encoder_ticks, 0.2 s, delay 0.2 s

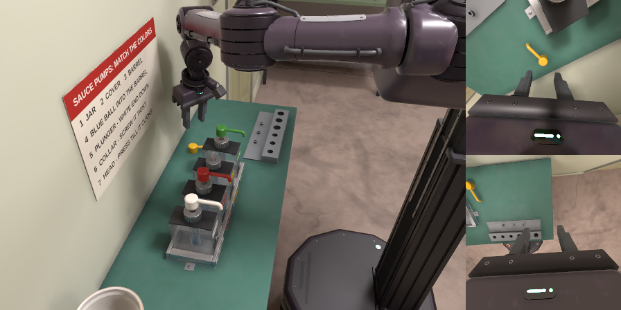R joints 129 50 -136 102 -71 20 -45, 486 -307 990, 0 0 -100, 1 -100 0, 51. L joints 87 5 -104 64 -69 -1 114, 570 -19 860, 12 -8 -99, 59 81 1, 41. Torso joints 731. Base. Camera 276 792 1434, 17 -76 -63, -98 -22 0
3518,2617,506,3212,1236,2281,1538,51,3037,2107,870,2775,1268,2041,3340,41,731,0,0,2048

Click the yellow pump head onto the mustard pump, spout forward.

3519,2617,506,3212,1236,2281,1539,51,2959,2049,877,2660,1301,1973,3482,41,731,0,0,2048
